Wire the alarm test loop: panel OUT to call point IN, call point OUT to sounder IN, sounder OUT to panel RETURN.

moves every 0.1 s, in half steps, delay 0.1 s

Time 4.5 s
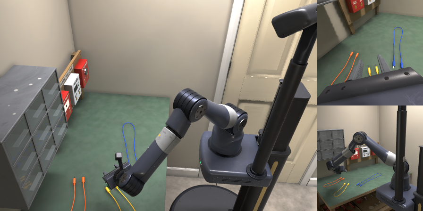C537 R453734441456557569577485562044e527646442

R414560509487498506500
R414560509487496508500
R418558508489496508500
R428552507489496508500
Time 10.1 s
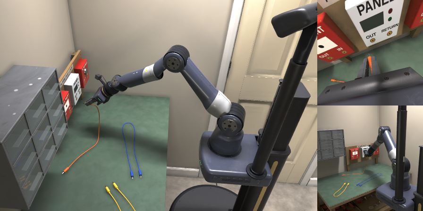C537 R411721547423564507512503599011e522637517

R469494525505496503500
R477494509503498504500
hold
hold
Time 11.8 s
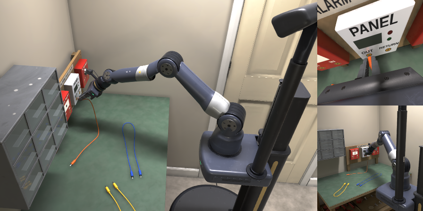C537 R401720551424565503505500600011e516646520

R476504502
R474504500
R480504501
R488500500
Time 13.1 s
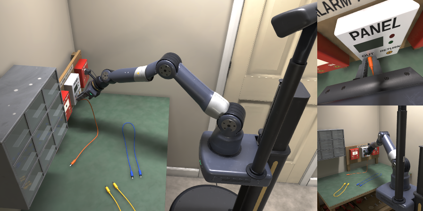C537 R399720551424565504505500600022e516646520

R506496499500500500506
R514480498
R525466492500498500505
R538468468501488496500
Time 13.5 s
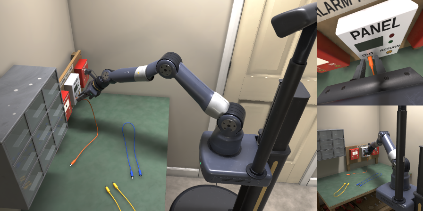C537 R401717551424565504505500600032e518642519

R542488443501476492506
R534512426501470492500
R525534420501466492505
R520548416499462494500
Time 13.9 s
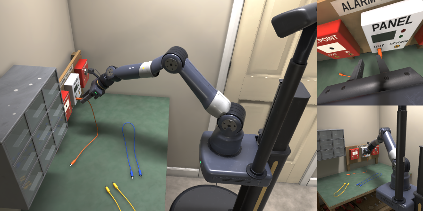C537 R408717538428568491487500599043e521637516

R518552418499462496500
R516554419498464498500
R514554417498464500500
R512556419496464503500
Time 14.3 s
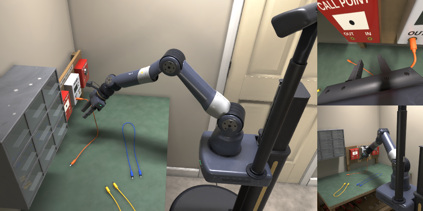C537 R411728520434570471461501592044e517642514

R512556417495464505500
R510558418495464507500
R508562418495466509500
R503566425495470509500
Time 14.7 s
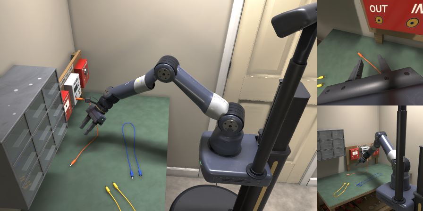C537 R413741502442566452438501578044e510651512

R499562437495476509500
R496550458497484507500
R496536474498492502500
R499516490
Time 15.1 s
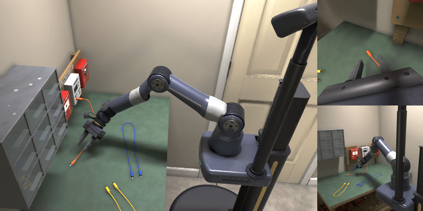C537 R412754490447562442426500568044e505661510

R500504498
hold
hold
R490506485498498500490
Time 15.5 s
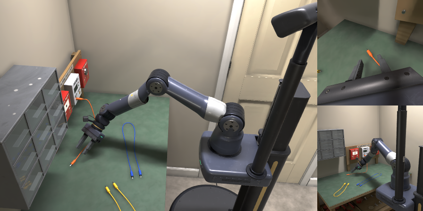C537 R412755489447562442426500567044e505662510

R478516471
R472526464500500502500
R473530466500500502500
R478530473
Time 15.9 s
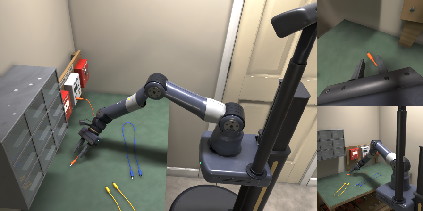C537 R408759484447561441425500567034e502667507

R485526478
R490518485
R492516489
hold
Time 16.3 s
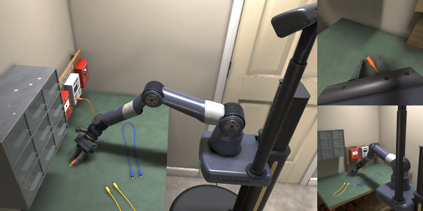C537 R404765479447561441425500566034e500676504

hold
R502502498500500500466
hold
hold
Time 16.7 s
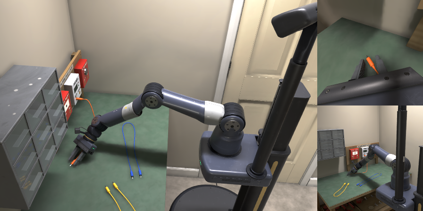C537 R404766479448561440425501566024e500676504

hold
hold
hold
R502492502
